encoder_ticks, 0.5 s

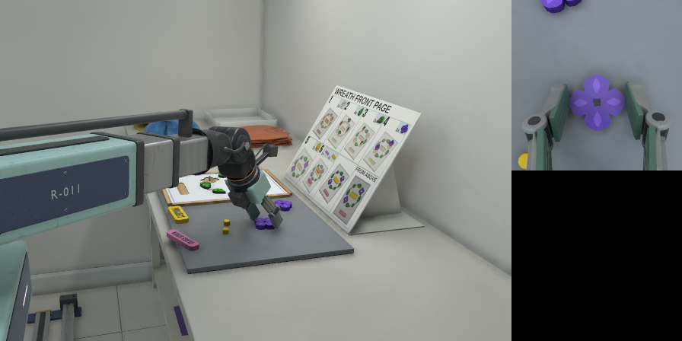R joints -41 85 69 71 -5 -51 9, 603 469 34, 46 32 -82, 57 -82 0, 50. Torso joints 564. Base. Camera 253 -558 476, 29 91 -30, 95 -30 2
1576,3015,69,71,1993,1470,2147,50,564,0,0,2048

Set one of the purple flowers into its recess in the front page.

1562,3046,77,78,1977,1437,2176,48,564,0,0,2048
